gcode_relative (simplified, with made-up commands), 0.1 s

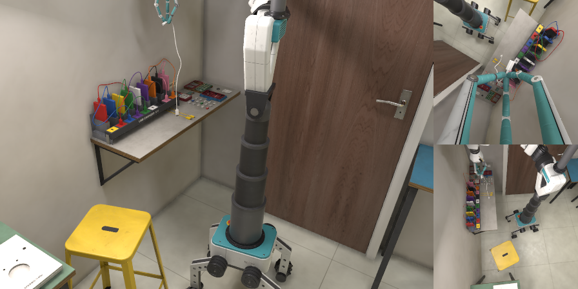R 498 -196 1341, 0 0 -100, 99 -14 0, 0, tips 0 -6 201, 4 4 201, -4 3 201. Base. Camera -279 1326 1737, 27 -81 -52, -94 -34 4

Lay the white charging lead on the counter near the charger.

G91 G1 X3.3 Y-3.4 Z-2.5 A-0.2 B-0.1 C-0.1 S0.4
